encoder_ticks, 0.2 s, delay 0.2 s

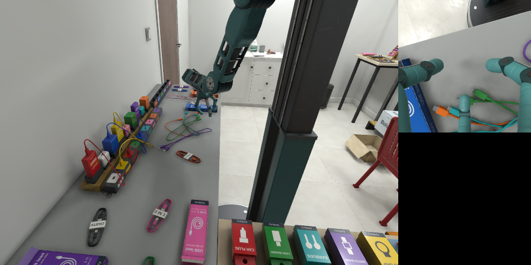R joints 57 18 69 -48 -90 -102, 191 -367 46, -24 8 -97, 73 67 -12, 68, tips 0 -42 150, 37 21 150, -37 21 150. Torso joints 836. Base. Camera 210 721 580, 3 -85 -53, -100 -4 1
2698,2258,2829,1496,1019,882,68,0,-42,150,37,21,150,-37,21,150,836,0,0,2048

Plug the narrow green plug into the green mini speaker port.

2696,2270,2758,1496,1058,930,69,0,-43,150,37,21,150,-37,21,150,836,0,0,2048
